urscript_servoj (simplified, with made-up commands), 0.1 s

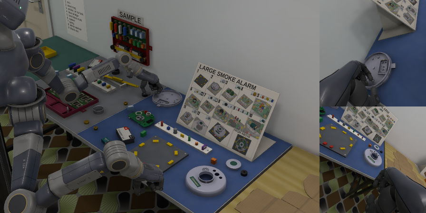R joints 93 59 -68 101 75 -80 -22, 423 -413 115, 0 0 -100, 94 34 0, 11, tips 17 28 106, 17 65 108, 6 43 74, -10 40 66, -21 39 60. L joints 39 40 -28 71 36 -68 -25, 620 339 22, 10 -2 -99, -97 21 -10, 7, tips 18 -31 106, 18 -63 108, 6 -44 74, -10 -40 66, -21 -39 60. Torso joints 552. Base. Camera 209 -1402 1070, 21 82 -53, 97 -25 -1
right: servoj([1.6174, 1.0263, -1.1875, 1.7637, 1.3070, -1.3995, -0.3838])
right: rq_move(226)
right: set_thumb([0.017, 0.028, 0.106])
right: set_index([0.017, 0.065, 0.108])
right: set_middle([0.006, 0.043, 0.074])
right: set_ring([-0.010, 0.040, 0.066])
right: set_little([-0.021, 0.039, 0.060])
left: servoj([0.6874, 0.6987, -0.4855, 1.2418, 0.6297, -1.1782, -0.4389])
left: rq_move(236)
left: set_thumb([0.018, -0.031, 0.106])
left: set_index([0.018, -0.063, 0.108])
left: set_middle([0.006, -0.044, 0.074])
left: set_ring([-0.010, -0.040, 0.066])
left: set_little([-0.021, -0.039, 0.060])
set_torso([0.552])
set_base([0.000, 0.000, 0.0000])

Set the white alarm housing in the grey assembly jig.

right: rq_move(225)
right: set_index([0.017, 0.064, 0.107])
right: set_middle([0.006, 0.044, 0.074])
left: servoj([0.6867, 0.6806, -0.4855, 1.2213, 0.6298, -1.1472, -0.4588])
left: rq_move(235)
left: set_index([0.018, -0.064, 0.107])
left: set_little([-0.021, -0.040, 0.059])
set_base([0.000, 0.000, 0.0002])
